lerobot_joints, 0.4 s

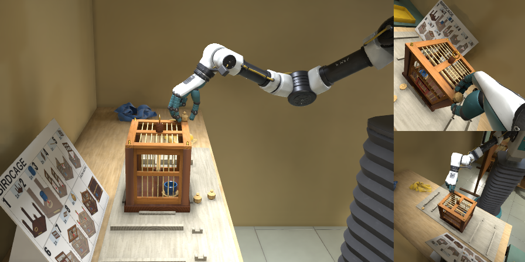R joints 25 45 87 43 -76 0, 523 -508 242, -1 -2 -100, 100 -5 -1, 31, tips 15 24 124, 24 69 125, 6 70 125, -10 40 66, -22 39 59. Torso joints 446. Base. Camera 981 560 621, -40 -85 -34, -91 41 5
{"j1.pos": 25.0, "j2.pos": 45.3, "j3.pos": 87.4, "j4.pos": 43.1, "j5.pos": -76.4, "j6.pos": 0.3, "grip.pos": 32, "thumb_x.pos": 15.3, "thumb_y.pos": 23.9, "thumb_z.pos": 124.5, "index_x.pos": 23.9, "index_y.pos": 69.4, "index_z.pos": 125.4, "middle_x.pos": 6.2, "middle_y.pos": 69.6, "middle_z.pos": 125.5, "ring_x.pos": -10.0, "ring_y.pos": 40.3, "ring_z.pos": 65.9, "little_x.pos": -21.7, "little_y.pos": 39.5, "little_z.pos": 59.1, "t1.pos": 445.9, "forward.pos": 0.0, "left.pos": 0.0, "turn_left.pos": 0.0}

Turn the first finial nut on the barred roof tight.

{"j1.pos": 40.5, "j2.pos": 45.1, "j3.pos": 65.8, "j4.pos": 64.7, "j5.pos": -88.6, "j6.pos": -50.0, "grip.pos": 33, "thumb_x.pos": 14.7, "thumb_y.pos": 24.0, "thumb_z.pos": 124.5, "index_x.pos": 23.9, "index_y.pos": 68.6, "index_z.pos": 125.5, "middle_x.pos": 6.2, "middle_y.pos": 69.9, "middle_z.pos": 125.5, "ring_x.pos": -10.0, "ring_y.pos": 40.4, "ring_z.pos": 66.1, "little_x.pos": -21.4, "little_y.pos": 39.4, "little_z.pos": 58.8, "t1.pos": 445.9, "forward.pos": -0.2, "left.pos": -0.1, "turn_left.pos": 0.0}
